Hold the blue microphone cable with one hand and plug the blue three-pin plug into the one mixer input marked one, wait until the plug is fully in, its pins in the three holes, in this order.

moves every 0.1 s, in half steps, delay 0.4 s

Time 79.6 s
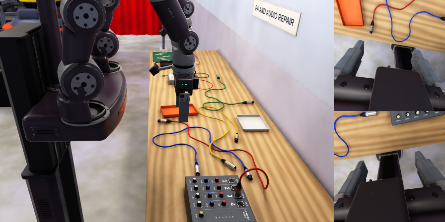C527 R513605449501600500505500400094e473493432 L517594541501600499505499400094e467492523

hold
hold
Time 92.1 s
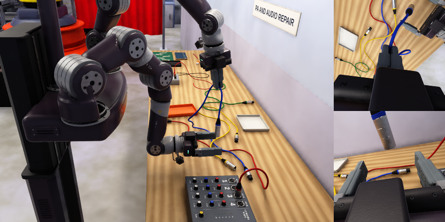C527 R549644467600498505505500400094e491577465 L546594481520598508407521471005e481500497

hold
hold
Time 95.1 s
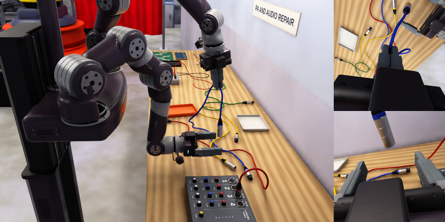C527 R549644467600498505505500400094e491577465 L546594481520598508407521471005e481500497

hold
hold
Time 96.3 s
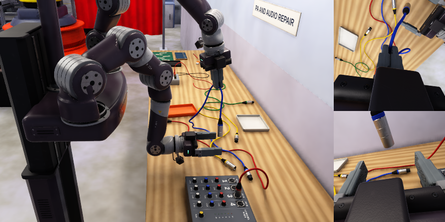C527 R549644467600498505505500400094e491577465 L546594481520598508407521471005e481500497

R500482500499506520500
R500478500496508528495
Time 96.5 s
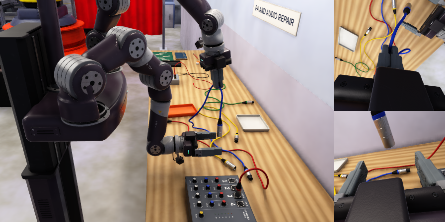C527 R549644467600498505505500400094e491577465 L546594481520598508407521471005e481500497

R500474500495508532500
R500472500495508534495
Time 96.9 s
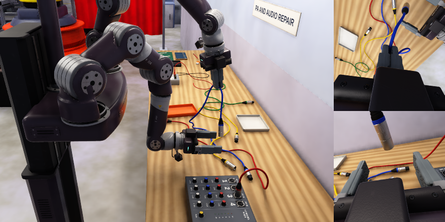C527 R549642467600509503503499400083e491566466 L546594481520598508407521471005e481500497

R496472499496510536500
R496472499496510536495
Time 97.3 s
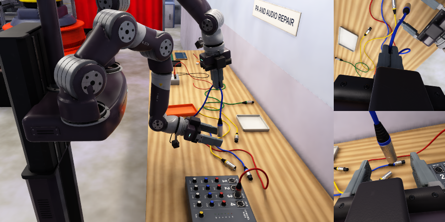C527 R550637467594533496498495400074e490546466 L546594481520598508407521471005e481500497

R496470499494508536500
R498472499495508534489
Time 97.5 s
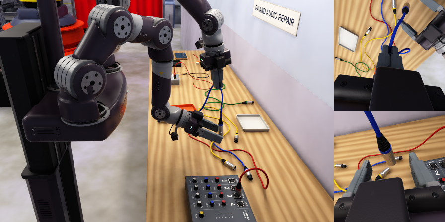C527 R549634467589545493495493400069e490538464 L546594481520598508407521471005e481500497

R501482498497508526500
R507492498499506520493
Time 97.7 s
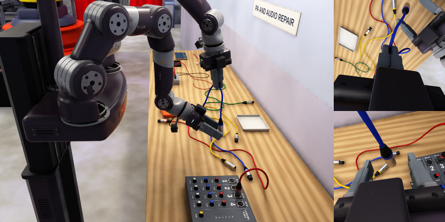C527 R549631467582556489493490401064e489530462 L546594481520598508407521471005e481500497

R507502498
R507506498
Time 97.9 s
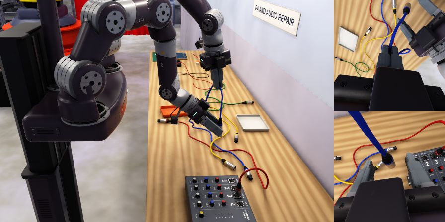C527 R549628467574565486492487401053e489523460 L546594481520598508407521471005e481500497

R503504497
R501500498500500500500 L496496499
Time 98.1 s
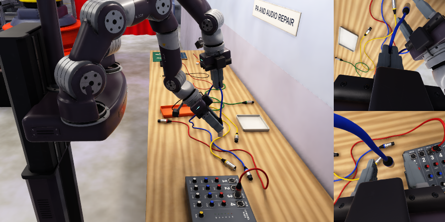C527 R549627467569570484491486401053e489522459 L546594481520598508407521471005e481500497

hold
hold
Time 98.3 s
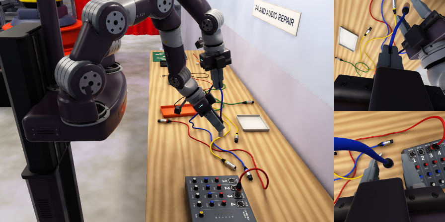C527 R550627466565574483491485402046e491521459 L546594481520598508407521471005e481500497

hold
R504498501502500501494
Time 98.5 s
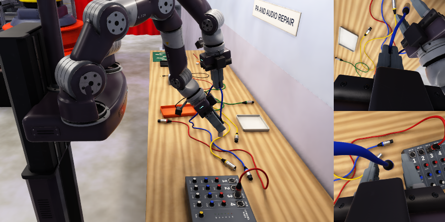C527 R551628466565574483491485402046e491522459 L546594481520598508407521471005e481500497

R510498503502500499482
R506498502502500499500
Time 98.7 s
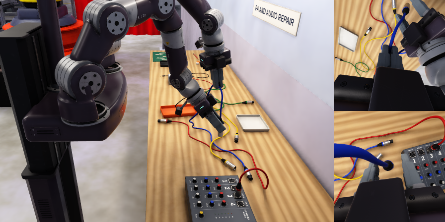C527 R551628466565574483491485402046e491522459 L546594481520598508407521471005e481500497

R500498500
hold
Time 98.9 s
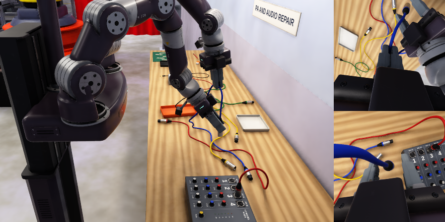C527 R551628466565574483491485402040e491522459 L546594481520598508407521471005e481500497

hold
R498498499500500500472
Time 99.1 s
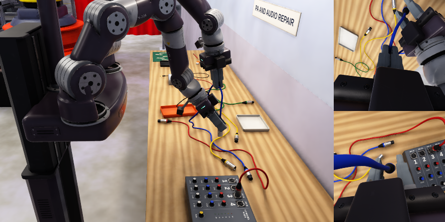C527 R552628467566574483491486401028e492522458 L546594481520598508407521471005e481500497

hold
hold
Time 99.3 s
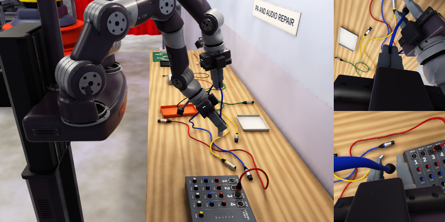C527 R552628467566574484491487401028e492522458 L546594481520598508407521471005e481500497

hold
hold
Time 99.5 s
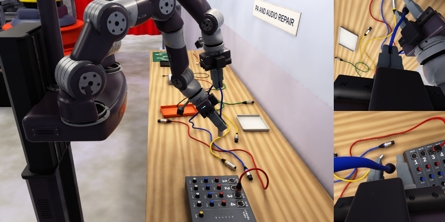C527 R552627467566574484491487401018e492522458 L546594481520598508407521471005e481500497

hold
R499500496500498500500 L501506496500502500500
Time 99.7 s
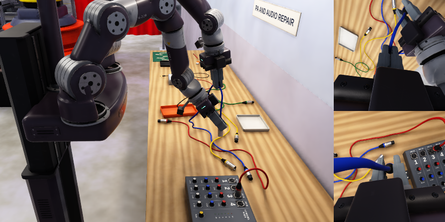C527 R552628467566574484491487401018e492522458 L546594481520598508407521471005e481500497

R501506488502492501500 L508516492500506500500
R506514477503486503500 L519536484500512500500
R512522466503476503500 L532558476500518500500
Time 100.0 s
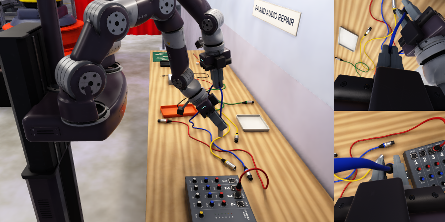C527 R552627467566574484491487401017e492522458 L546594481520598508407521471005e481500497

R516530457505470504500 L540574469498522499500
R516534450507466504500 L544584467499524498500
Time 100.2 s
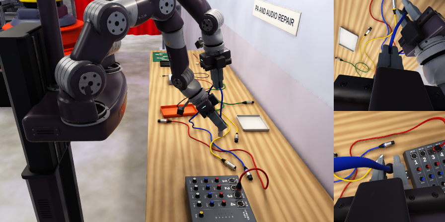C527 R553628466566574485492487401018e492522457 L546595481520598508406521472005e482501497

R514534450507464506500 L547588465499524498500
R514534450507462506500 L545588465499526498500
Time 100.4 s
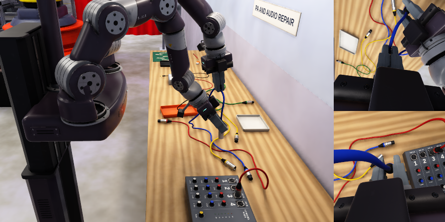C527 R554630464566575489498488401018e494523453 L549600479520598507405521476005e487505495

R511534451505464505500 L543582466499524498500
R511534453505464504500 L538578469498522499500
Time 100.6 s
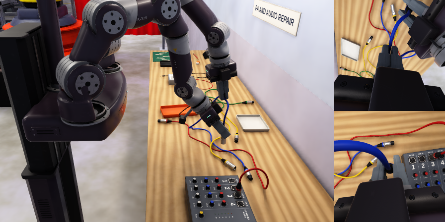C527 R556634459565576498510490401018e497526446 L554608476520598505403520484005e493511492

R508532463505466504500 L529568471498518499500
R506532472505470504500 L518556474499512498500
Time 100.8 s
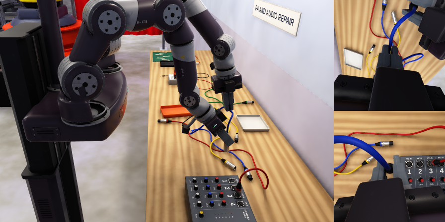C527 R557637454564577506520491402018e498527442 L558615473520598503403520490005e496515491

R501530482505474504500 L506542477499506498500
R497528489503478503500 L497530482
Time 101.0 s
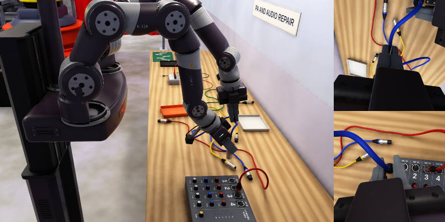C527 R559642448560578518535494407018e503532431 L564626468520598501402520501005e503527488

R497522495501484502500 L494522486
R498516499502488501500 L494514490
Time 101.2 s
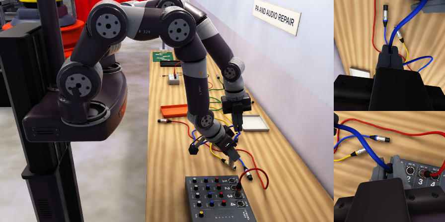C527 R560645444556578527547497412018e507535425 L567633465520598499402520507005e506533486

R499508502 L497506495
R498502501500498500500
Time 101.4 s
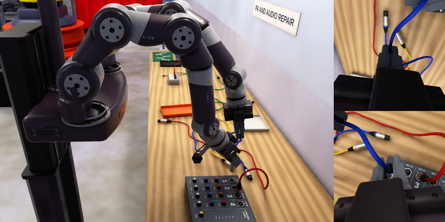C527 R561649442552579533554499416018e509538421 L567637463520598499402520508005e507536484

L498500501
hold
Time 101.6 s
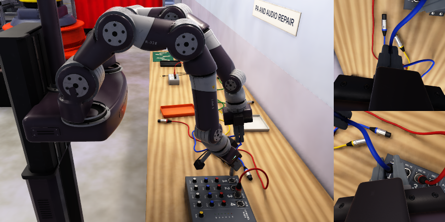C527 R561651441550579536559500419018e511540420 L567640461521598498402521508005e507538484

hold
hold
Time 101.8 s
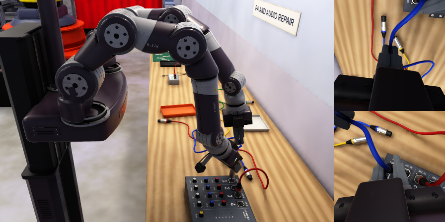C527 R561653441549579537560500420018e511541420 L567640461521598498403521508005e507538483

hold
R499496504 L495498503
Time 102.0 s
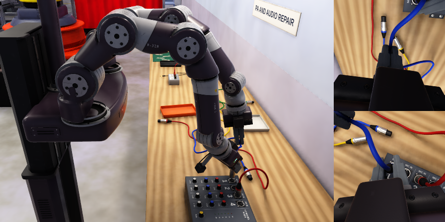C527 R561653441549579537560500420018e511541420 L567640461521598498403521508005e507538483

hold
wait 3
R499502502499498502500
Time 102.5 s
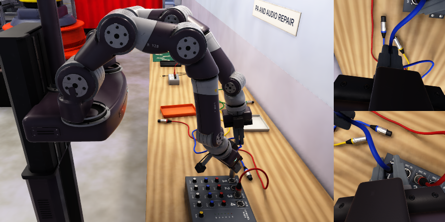C527 R561652441549579537560500420018e511540420 L566640461521598498403521508005e507538483

R501506502497498503500
R502506501497500503500
R502506501497500503500
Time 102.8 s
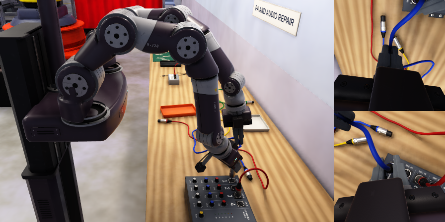C527 R561652441549579537560500420018e511540420 L566640461521598498403521508005e507538483

hold
hold
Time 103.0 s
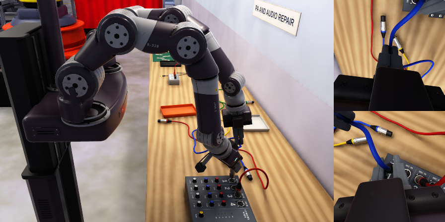C527 R561653441548580537561500421018e512541420 L566640461521598498403521508005e507538483

hold
R498500501
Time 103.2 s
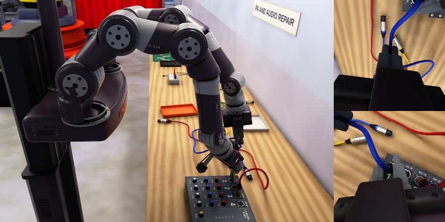C527 R561654441547580536561500420018e512541420 L566640461521598498403521508005e507538483

R496504501501500498500
R496508499
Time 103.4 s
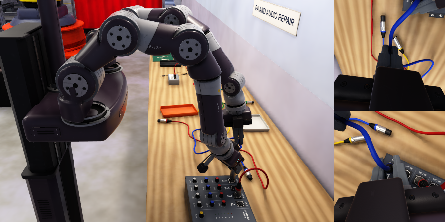C527 R562654441546581536561500421018e512542420 L566640461521598498403521508005e507538483

R498508499
R498510501
R497510503
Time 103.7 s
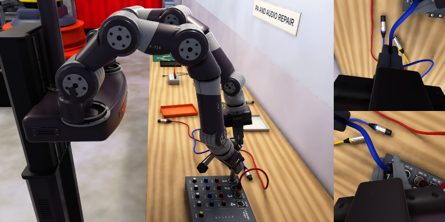C527 R561655441546581536561500421018e512542420 L566640461521598498403521508005e507538483

R498510501
R498508501
